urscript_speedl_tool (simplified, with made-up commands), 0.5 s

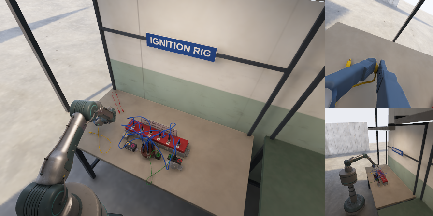R -519 1113 935, -66 64 38, 44 -7 89, 8. Base. Camera 1179, 1 71 70, 100 -2 0

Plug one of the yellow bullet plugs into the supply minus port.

speedl(in_tool([-0.002, -0.055, -0.141, 0.04, -0.71, -0.07]), a=5)
rq_move(255)
set_base([0.000, 0.000, 0.000])
